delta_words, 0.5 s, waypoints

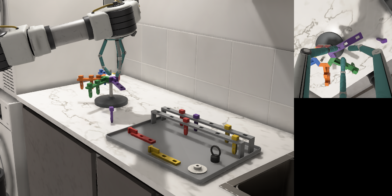R -132 432 1664, 1 100 0, -57 1 -82, 32, tips 0 -23 199, 20 11 199, -20 11 199. Base. Camera 588, 0 31 95, 100 0 0

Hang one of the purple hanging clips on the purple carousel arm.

R left 2 down 60 near 171 cw 9 tipleft 1t500500500i500500500m500500500 B500500500
